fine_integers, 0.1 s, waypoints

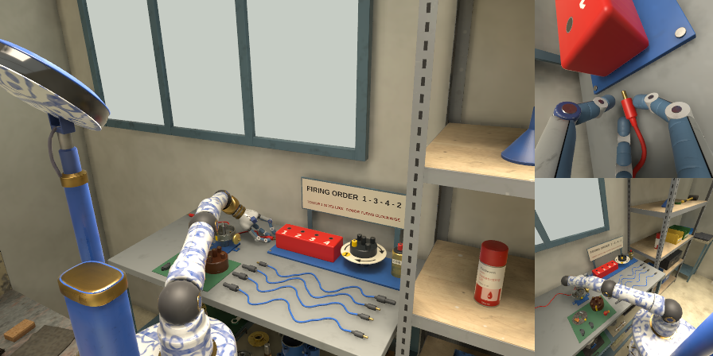R 730 159 21, 37 -63 -68, -35 58 -73, 27, tips 0 -21 147, 19 11 147, -19 11 146. Base. Camera -582 -724 879, 78 52 -36, 54 -84 -5
73008,15913,2096,-7204,26063,-11347,2721,0,-2128,14665,1901,1087,14657,-1869,1089,14650,0,0,0

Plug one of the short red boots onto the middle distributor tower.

73009,15920,1784,-7206,26064,-11345,2699,0,-2135,14664,1925,1085,14658,-1838,1082,14639,69,55,-2
